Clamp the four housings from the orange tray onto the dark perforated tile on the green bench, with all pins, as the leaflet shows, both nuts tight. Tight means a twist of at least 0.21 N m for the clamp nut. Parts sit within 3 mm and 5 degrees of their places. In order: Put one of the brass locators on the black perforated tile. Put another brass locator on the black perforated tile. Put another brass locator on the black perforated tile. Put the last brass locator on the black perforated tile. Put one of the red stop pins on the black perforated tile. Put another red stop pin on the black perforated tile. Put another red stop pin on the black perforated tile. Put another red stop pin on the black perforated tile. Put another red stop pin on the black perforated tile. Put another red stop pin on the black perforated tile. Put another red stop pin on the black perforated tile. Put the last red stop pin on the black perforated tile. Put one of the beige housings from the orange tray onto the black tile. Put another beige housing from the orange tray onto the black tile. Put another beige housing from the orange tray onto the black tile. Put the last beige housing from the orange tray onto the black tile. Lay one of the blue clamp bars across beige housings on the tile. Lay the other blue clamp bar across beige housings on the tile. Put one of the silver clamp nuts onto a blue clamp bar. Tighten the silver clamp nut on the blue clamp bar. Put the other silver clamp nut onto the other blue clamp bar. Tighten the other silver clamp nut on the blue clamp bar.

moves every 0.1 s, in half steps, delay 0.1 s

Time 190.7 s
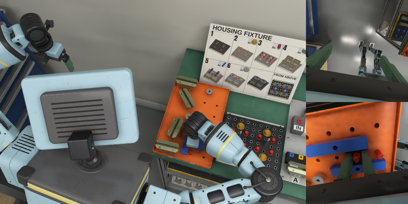C563 R518818356500600500477500403022e570758299 L390736407500600501594500467110e327701366

R500500500500500500478
hold
hold
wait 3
R500488500
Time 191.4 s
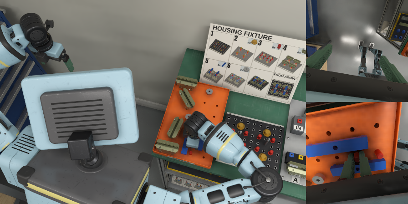C563 R518818356500600500477500403012e570758299 L390736407500600501594500467110e327701366

R500474500
R500460500e500480498
R504454501e501476496
R517458506e501480492
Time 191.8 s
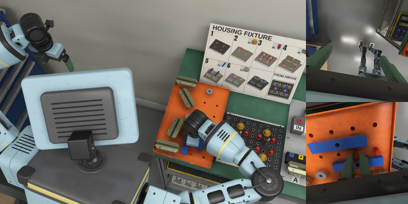C563 R518811356500600500477500403012e570754299 L390736407500600501594500467110e327702366

R537470513
R566482521
R589494528
R605496532500502498500
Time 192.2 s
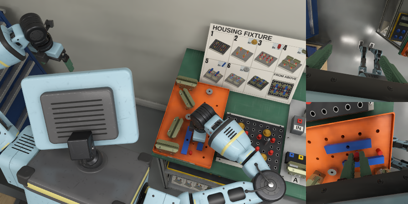C563 R529805359499600500477500403012e571753294 L390736407500600501594500467110e327701366

R610496535
R604496534
R591502530e500496502
R573516524
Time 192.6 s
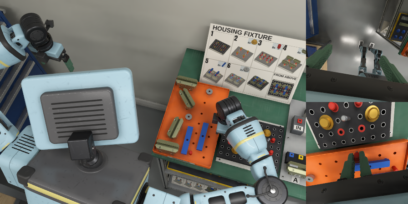C563 R552805367499600500476500403012e571754293 L390736407500600501594500467110e327701366

R550530517
R525536509
R510532503
R500518500
